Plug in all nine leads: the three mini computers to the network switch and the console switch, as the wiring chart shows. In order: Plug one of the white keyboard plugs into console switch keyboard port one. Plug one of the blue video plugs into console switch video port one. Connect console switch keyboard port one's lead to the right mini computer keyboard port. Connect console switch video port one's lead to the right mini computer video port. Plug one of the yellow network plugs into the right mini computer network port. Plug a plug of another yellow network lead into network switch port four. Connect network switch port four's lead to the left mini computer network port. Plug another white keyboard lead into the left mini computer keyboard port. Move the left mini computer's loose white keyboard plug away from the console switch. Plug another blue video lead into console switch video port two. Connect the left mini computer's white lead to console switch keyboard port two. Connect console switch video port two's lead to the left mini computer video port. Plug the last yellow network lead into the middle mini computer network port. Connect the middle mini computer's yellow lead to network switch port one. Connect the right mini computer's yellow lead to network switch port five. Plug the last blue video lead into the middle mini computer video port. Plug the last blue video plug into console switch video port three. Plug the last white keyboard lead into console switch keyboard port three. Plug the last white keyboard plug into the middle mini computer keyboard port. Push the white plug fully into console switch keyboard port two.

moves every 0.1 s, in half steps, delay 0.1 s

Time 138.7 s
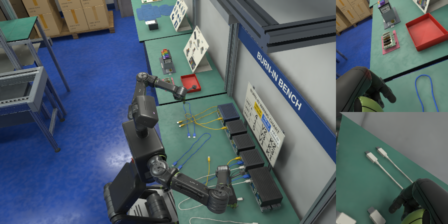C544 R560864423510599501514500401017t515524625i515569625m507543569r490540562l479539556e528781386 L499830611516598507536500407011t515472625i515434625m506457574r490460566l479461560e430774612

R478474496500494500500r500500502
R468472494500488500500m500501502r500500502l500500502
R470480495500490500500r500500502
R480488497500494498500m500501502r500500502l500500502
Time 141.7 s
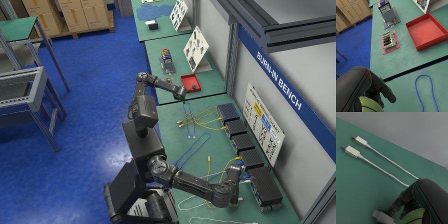C544 R562868424503600499472500404005t515532624i515562626m507543574r490540566l478539559e533784394 L499830611516598506536500407011t515472625i515434625m506457574r490460566l479461560e430774612

R498500498t500499500i500499500
Rt501505498i501494498m500500499l501500499
Rt501510496i502489496m500500497r500500497l501500497
Rt501514495i502486495
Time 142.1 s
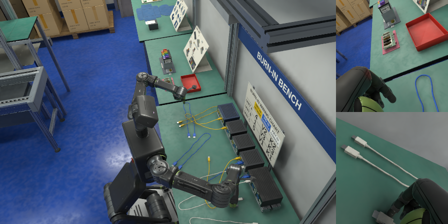C544 R562869424503600499472500404004t515533624i516560625m507543574r490540566l479539559e533784394 L499830611516598507536500407011t515472625i515434625m506457574r490460566l479461560e430774612

Ri502488496m500500497r500500497
Ri502488496m500500497r500500497l501501497
Rm500500497
Rm500500497r500500497
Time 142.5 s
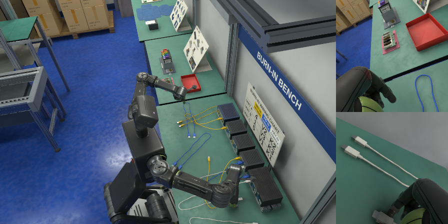C544 R562869424503600499472500404003t515534624i516559625m507544569r491540561l479540555e533784394 L499830611516598507536500407011t515472625i515434625m506457574r490460566l479461560e430774612

Rt502513496m500500497r500500497l500500498
hold
R498494498m500500497r499501498l500500498
R498486498
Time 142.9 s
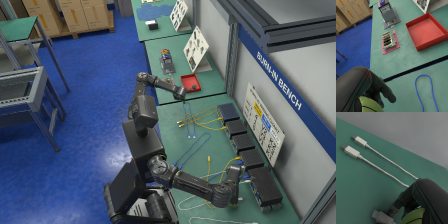C544 R562869424503600499472500404003t515534624i516560625m507544566r491540558l479540553e533784394 L499830611516598506536500407011t515472625i515434625m506457574r490460566l479461560e430774612

R498474500
R500462502m500501498r500501499l500501499
R500444500
R498430500
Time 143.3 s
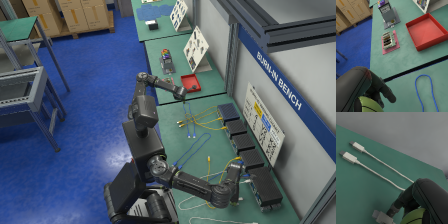C544 R563860424503600499472500404003t515534624i516560625m507545563r490541557l479541551e532781392 L499830611516598507536500407011t515472625i515434625m506457574r490460566l479461560e430774612

R498440500r500501499l500501499
R498460500
R498480500500500500500
hold
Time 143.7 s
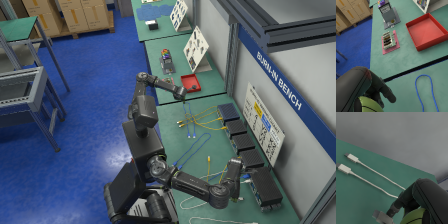C544 R562851424503600499472500404003t515534624i516560625m507545563r490542556l478542551e530778390 L499830611516598507536500407011t515472625i515434625m506457574r490460566l479461560e430774612

hold
hold
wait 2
R495494515500498500500
R492490535500494500500
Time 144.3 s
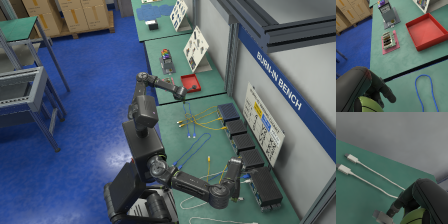C544 R562851424503600499472500404003t515534624i516560625m507545563r490542556l478542551e530777390 L499830610516598507536500407011t515472625i515434625m506457574r490460566l479461560e430774612

R484482566500486500500
R479476594500482500500e529480566
R475472609502480502500e531470587
R474470615502478502500e526462594
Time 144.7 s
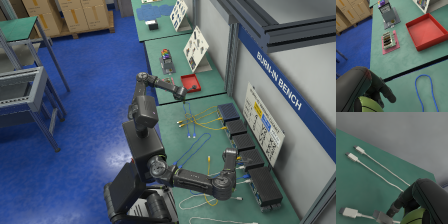C544 R559847440503600499483500401003t515534624i516560625m507545563r490542556l478542551e535775399 L499830610516598507536500407011t515472625i515434625m506457574r490460566l479461560e430774612

R474472611502480500500e519466597
R476474601500480500500e511462597
R483480574500486502500e503470574
R490484545502492500500
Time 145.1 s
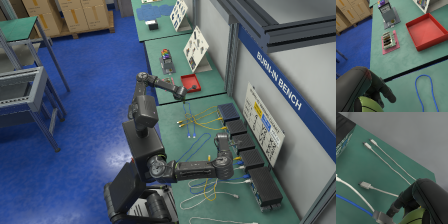C544 R554841465502600499499499400003t515534624i516560625m507545563r490542556l478542551e539766424 L499830611516598506536500407011t515472625i515434625m506457574r490460566l479461560e430774612

R495492519502496500500
Rt504513496i502487495r500501500
hold
hold
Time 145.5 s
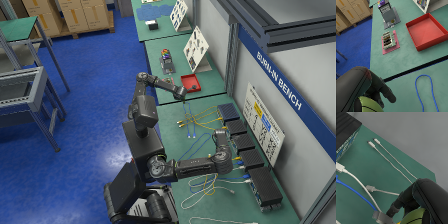C544 R553841468502600500501500400003t516534624i517559625m507545563r490543556l478542550e539765426 L499830611516598506536500407011t515472625i515434625m506457574r490460566l479461560e430774612

hold
B501502500
B502510500
B504522500
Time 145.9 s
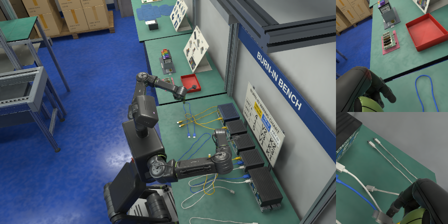C544 R553841469502600500501500400004t516534624i517559625m507545563r490543556l478542550e539765428 L499829611516598507536501407011t515472625i515434625m506457574r490460566l479461560e430775614

B507535501
B509545501
B510551501
B511554501
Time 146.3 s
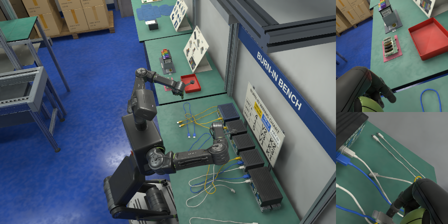C544 R550841485502600500501500400004t516534624i517559625m507545563r490543556l478542550e537765441 L496830628516598507536500407011t515472625i515434625m506457574r490460566l479461560e427775626

B511554501
B511551501
B510546501
B508538501
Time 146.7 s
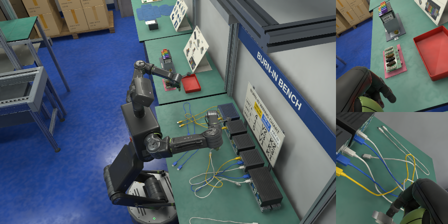C544 R546841512502600500501500400004t516534624i517559625m507545563r490543556l478542550e532765469 L491830654516598506537500407011t515472625i515434625m506457574r490460566l479461560e422774654

R499500494 B505528500
B503515500
hold
hold
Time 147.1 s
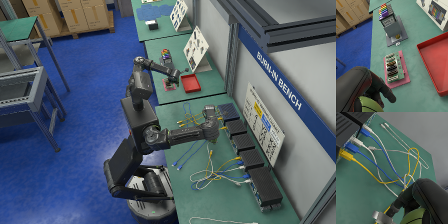C544 R544841520502600500502500400004t516534624i517559625m507545563r490543556l478542550e531765476 L489830662516598506537500407011t515472625i515434625m506457574r490460566l479461560e421774662

hold
hold
hold
hold
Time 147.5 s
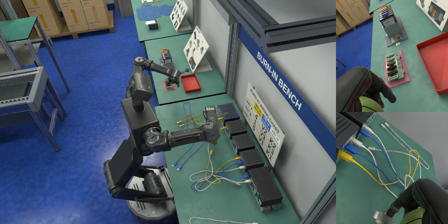C544 R545841518502600500501500400004t516534624i517559625m507545563r490543556l478542550e531765476 L490829661516598507537500407011t515472625i515434625m506457574r490460566l479461560e421774662

hold
hold
hold
hold
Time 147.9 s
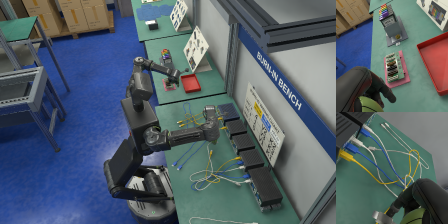C544 R545841519502600500502500400004t516534624i517559625m507545563r490543556l478542550e531765477 L489830661516598507537500407011t515472625i515434625m506457574r490460566l479461560e421775662

R495504515500496500500
R491514537498492500500
R486526567496486499500
R484538587496480501500
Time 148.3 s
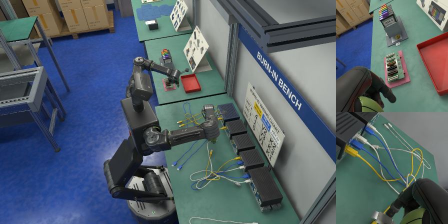C544 R543844527502600498507498400004t516534624i517559625m507545563r490543556l478542550e532768485 L489830661516598507537500407011t515472625i515434625m506457574r490460566l479461560e421774662

R499540573498484502500
R521536540500492500500
R526524515
R518514501
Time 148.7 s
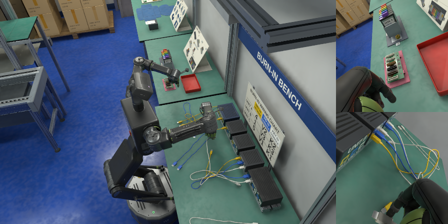C544 R545852538501600497515497401004t516534624i517559625m507545563r490543556l478542550e532773497 L489830662516599506537500407011t515472625i515434625m506457574r490460566l479461560e421774662

hold
R500500498500500498500
hold
hold
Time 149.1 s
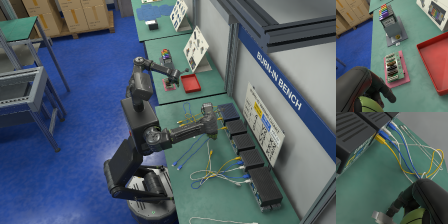C544 R547853538502600497515497401004t516534624i517559625m507545563r490543556l478542550e532774498 L489830661516598507537500407011t515472625i515434625m506457574r490460566l479461560e421774662

R506498499
R514498501500502498500
R526498503501504496500t504514496i501488496
R536498504503504494500
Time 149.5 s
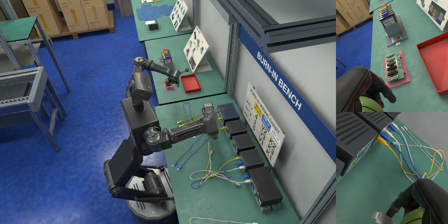C544 R549853539502600497514497401004t516534624i517559625m507545563r490543556l478542550e532775498 L489830661516598507537500407011t515472625i515434625m506457574r490460566l479461560e421774662

R542498506503504492500
R546498506503504492500
R544498506501504492500
R542498506501506492500
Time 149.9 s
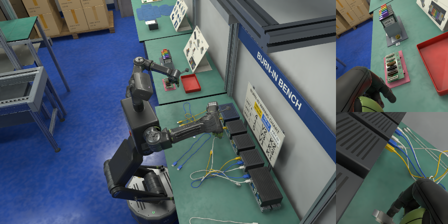C544 R560853541508600499511498401003t517534624i516560625m507545563r490543556l478542550e531777501 L489830661516598507537500407011t515472625i515434625m506457574r490460566l479461560e421774662

R536498504503504494500
R528498503503502494500
R518498501
R510498500t501513496
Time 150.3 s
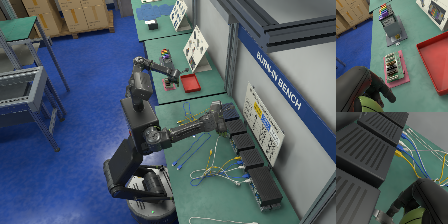C544 R567853542511599500508499400003t518534624i516560625m507545563r490543556l478542550e531778503 L489830661516598507537500407011t515472625i515434625m506457574r490460566l479461560e421774662

R508498499500500500500
R507498497
R505498497
R504498499
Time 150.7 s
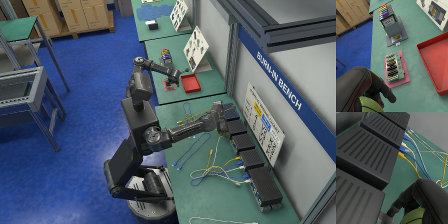C544 R568853542511599500508499400003t516534624i516560625m507545563r490543556l478542550e531779504 L489830661516598507537500407011t515472625i515434625m506457574r490460566l479461560e421774662

hold
hold
hold
hold
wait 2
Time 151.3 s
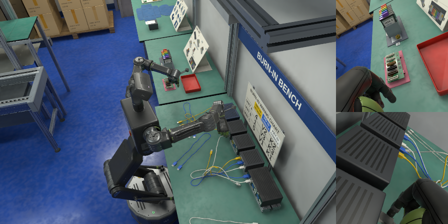C544 R568853542511599499508499400003t516534624i516560625m507545563r490543556l478542550e531779504 L489830661516598507537500407011t515472625i515434625m506457574r490460566l479461560e421774662

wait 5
R501498496
R497498495
R493498495500498500500
R487498496
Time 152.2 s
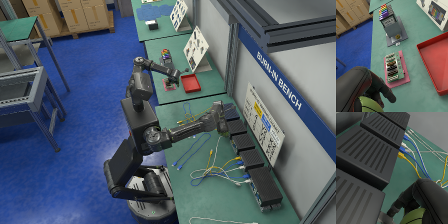C544 R568853542511599499509498400003t516534624i516560625m507545563r490543556l478542550e531778504 L489830661516598507537500407011t515472625i515434625m506457574r490460566l479461560e421774662

R483496495500498500500
R483496495
R487498496500498500500
R492498497
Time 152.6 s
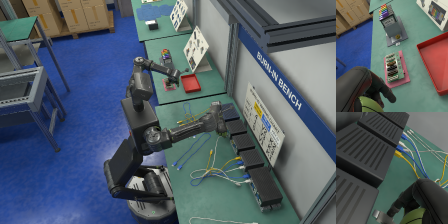C544 R565853541511599499510498401003t516534624i516560625m507545563r490543556l478542550e531777502 L489830661516598507537500407011t515472625i515434625m506457574r490460566l479461560e421774662

hold
hold
L498498498
hold
hold
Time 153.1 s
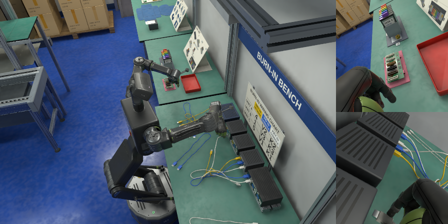C544 R564853541511599499511498401003t516534624i516560625m507545563r490543556l478542550e531777502 L489830661516598507537500407011t515472625i515434625m506457574r490460566l479461560e421774662

hold
R502500498500496498500
R504500501498494498500
R508498501498494500500
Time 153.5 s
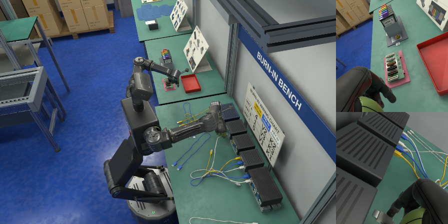C544 R565853541511599499512498401003t516534624i516560625m507545563r490543556l478542550e531777502 L489830661516598507537500407011t515472625i515434625m506457574r490460566l479461560e421775662

R510498502498494500500t501512496i502486495
R510498502
R508498499
R508498499
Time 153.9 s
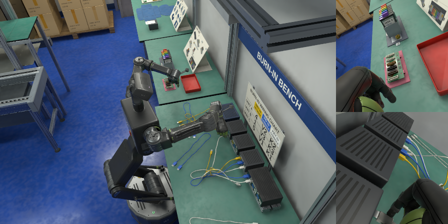C544 R567853542512599498516496401003t516534624i516560625m507545563r490543556l478542550e531778504 L489830661516598507537500407011t515472625i515434625m506457574r490460566l479461560e421775662

R506498499
R504498499
hold
R502498498
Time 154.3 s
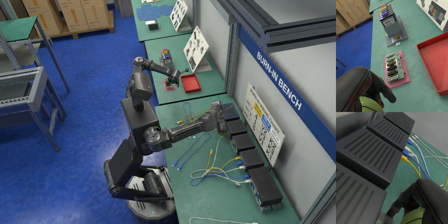C544 R568853542512599498515496401003t515534624i516560625m507545563r490543556l478542550e531778504 L489830661516598507537500407011t515472625i515434625m506457574r490460566l479461560e421775662

hold
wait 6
Rt504516495i503483494l500500501
R502498498t505525489i505474488
R504498501500502498500t506529487i506471486
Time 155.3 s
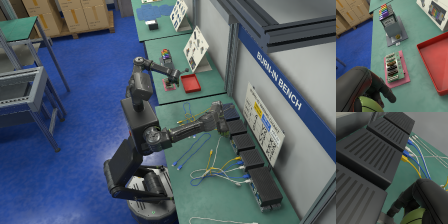C544 R568853542512599498515496401003t515535624i516560625m507545563r490543556l478542551e531778504 L489830661516598507537500407011t515472625i515434625m506457574r490460566l479461560e421775662

R508498501500504498500t506529487i506470485
R510498502500504498500i506469485
R512498502503504496500
R514498503503504496500
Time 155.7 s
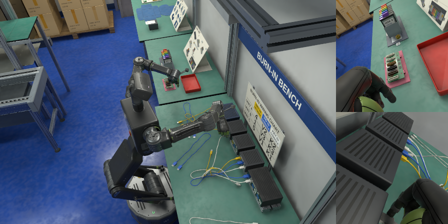C544 R569853543512599498513496401002t514536623i516560625m507545563r490543556l478542551e530779506 L489830661516598507537500407011t515472625i515434625m506457574r490460566l479461560e421775662

R514500503501504496500
R514498503501504496500
R512498502501506496500
hold
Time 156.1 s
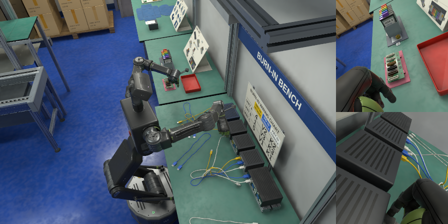C544 R571853543514599498509496400001t512536623i516561625m507545563r490543556l478542551e530780507 L489830661516598507537500407011t515472625i515434625m506457574r490460566l479461560e421774662

R506498503503504496500t510527488i506468484
hold
hold
hold
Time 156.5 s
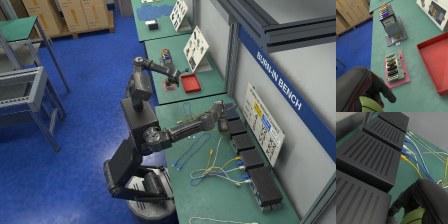C544 R571853543515599498506497400001t512537623i516561625m507545563r490543556l478542551e530780507 L489830661516598507537500407011t515472625i515434625m506457574r490460566l479461560e421775662

Rt511527488i506469485
E501507
R508498501 E502527
E504553
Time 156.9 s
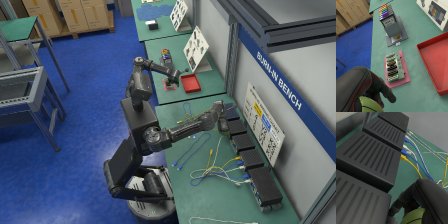C544 R571853543515599498506497400001t512537623i515561625m507545563r490543556l478542551e530780507 L489830661516598507537500407011t515472625i515434625m506457574r490460566l479461560e421775662

R506498501500500498500 E505568
E505562
Rt512527488
hold
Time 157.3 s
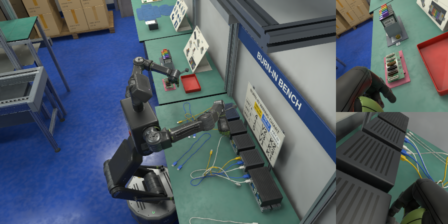C544 R571853543515599497506496400001t512537623i515561625m507545563r490543556l478542551e530781508 L489830661516598507537500407011t515472625i515434625m506457574r490460566l479461560e421775662

hold
hold
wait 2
Rt513527488
R506498501502498500500t508517494i503480493
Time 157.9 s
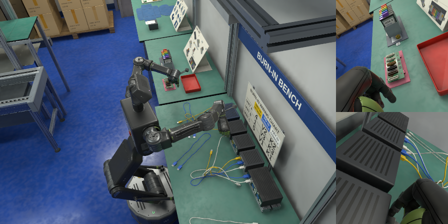C544 R571853543515599497506496400001t512537623i515561625m507545563r490543556l478542551e530781508 L489830661516598507537500407011t515472625i515434625m506457574r490460566l479461560e421775662

R504498499502492502500t501503499i500496499
R501498496500488502500t500498500i500502500
R499498494500486502500t500496500i500503500
R497498493502488502500t501493500i500505499m500500502r500499501l500499501
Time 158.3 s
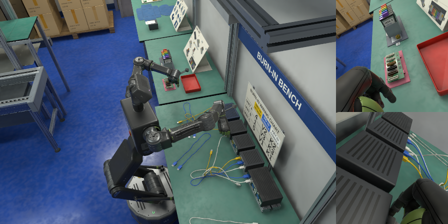C544 R571853543513599498513496401004t512535623i515563626m507545563r490543556l478542551e530779506 L489830661516599507537500407011t515472625i515434625m506457574r490460566l479461560e421775662

R495498493502492502500t502493501m500499505r500500503l500500503
R493494494i500502500m500499504r500498506l501498505
R495486497t502498501m499499507r500499503l501499503
R488474498500506500500r500497504l501498504
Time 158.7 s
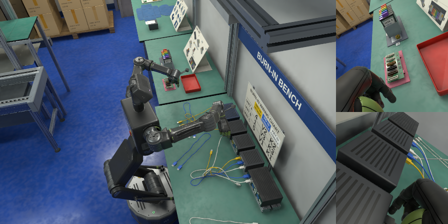C544 R571852543512599499518497402013t514528624i515567625m507544567r490542561l478540555e531778504 L489830661516598507537500407011t515472625i515434625m506457574r490460566l479461560e421775662

R475456495500518498500t501500500i500499500m500500505r500498503l500499504
R458450487501536496500m500500502r500499504l500499503e496470497
R440458475501556496500m500500502l500500502
R426474464501570496500
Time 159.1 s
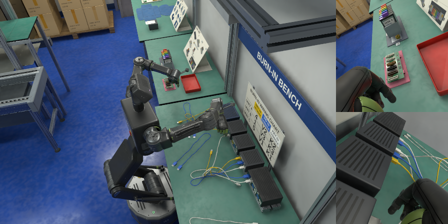C544 R566845542513599498504497400013t515528624i515567626m506543573r490540564l478539559e530773503 L489830661516598507537500407011t515472625i515434625m506457574r490460566l479461560e421775662

R419488457501574494500e507490465
R418494450499576494500r500500501e504478460
R419496448499576496500e504478454
R416498450496576497500
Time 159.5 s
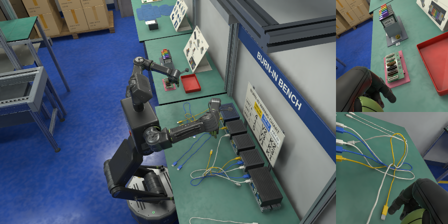C544 R547841532515598490447499416013t515527624i515567626m506543574r490540566l478539560e531768492 L489830661516598507537500407011t515472625i515434625m506457574r490460566l479461560e421774662

R416498450496576497500
R416498450496576497500
R420498451496574497500e500504414
R431498457496564499500e496504422
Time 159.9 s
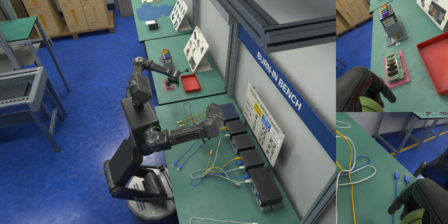C544 R529841521510597480410500457013t515527624i515567626m506543574r490540566l478539560e532767476 L489830661516598506537500407011t515472625i515434625m506457574r490460566l479461560e421775662

R452498467498546500500
R469500481498528500500
R486500491500514502500
hold
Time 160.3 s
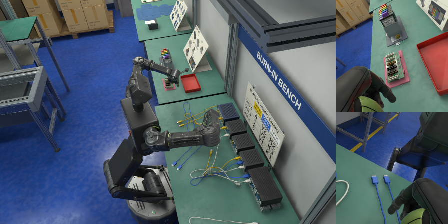C544 R520841515504597476401501485013t515527624i515567626m506543574r490540566l478539560e530767467 L489830661516598507537500407011t515472625i515434625m506457574r490460566l479461560e421775662

hold
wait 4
R498500498
hold
hold
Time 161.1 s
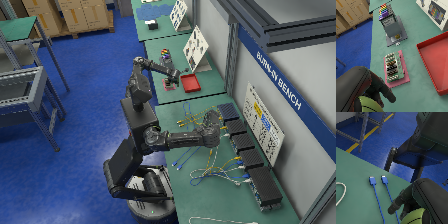C544 R520841515503597476401500486013t515527624i515567626m506543574r490540566l478539560e530767467 L489830661516598507537500407011t515472625i515434625m506457574r490460566l479461560e421774662

hold
B500501497
B501506485
B502513467
B503519451
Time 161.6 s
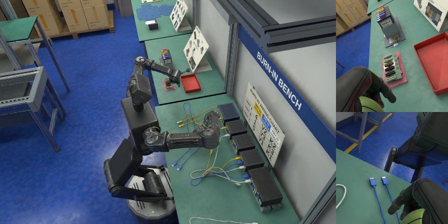C544 R518841513502597476400500491013t515527624i515567626m506543574r490540566l478539560e527767464 L495829660516598506532500405011t515472625i515434625m506457574r490460566l479461560e427775665

B504521444
B504520448
B502516459
B501510476
